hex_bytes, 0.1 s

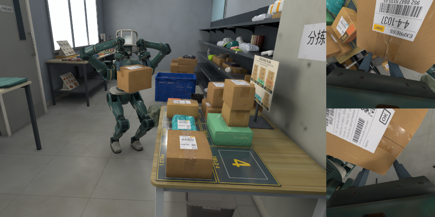R -339 278 1695, -7 100 1, -9 0 -100, 68. L -123 279 1790, 29 93 -23, -61 37 70, 44. Base. Camera 1307, 1 34 94, 100 -3 0

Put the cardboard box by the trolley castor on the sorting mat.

80080080080080080085E80080080080080080099A95B74E7D2
